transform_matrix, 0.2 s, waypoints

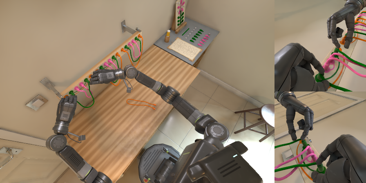R 670 -28 464, 70 54 -47, -2 67 74, 6, tips 15 31 124, 17 60 124, 7 43 74, -10 40 66, -22 39 59. L 671 101 464, 71 -54 -46, 2 67 -74, 6, tips 15 -30 125, 16 -60 124, 7 -43 74, -10 -40 66, -21 -39 60. Base. Camera 209 109 1100, 32 -35 -88, -77 -64 -2
right matrix: -0.712 -0.019 0.702 0.670 0.510 0.673 0.535 -0.028 -0.483 0.739 -0.469 0.464; gripper: 0.006; thumb: 0.015 0.031 0.124; index: 0.017 0.060 0.124; middle: 0.007 0.043 0.074; ring: -0.010 0.040 0.066; little: -0.022 0.039 0.059
left matrix: -0.708 0.022 0.706 0.671 -0.516 0.668 -0.537 0.101 -0.483 -0.744 -0.461 0.464; gripper: 0.006; thumb: 0.015 -0.030 0.125; index: 0.016 -0.060 0.124; middle: 0.007 -0.043 0.074; ring: -0.010 -0.040 0.066; little: -0.021 -0.039 0.060
base: 0.000 0.000 0.000

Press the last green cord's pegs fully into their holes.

right matrix: -0.706 -0.004 0.708 0.685 0.521 0.673 0.524 -0.031 -0.479 0.739 -0.473 0.459; gripper: 0.009; thumb: 0.015 0.030 0.124; index: 0.014 0.066 0.126; middle: 0.007 0.043 0.073; ring: -0.010 0.041 0.066; little: -0.021 0.039 0.059
left matrix: -0.704 0.006 0.710 0.685 -0.525 0.669 -0.526 0.102 -0.478 -0.743 -0.468 0.458; gripper: 0.010; index: 0.013 -0.067 0.126; middle: 0.007 -0.043 0.073; ring: -0.010 -0.040 0.065
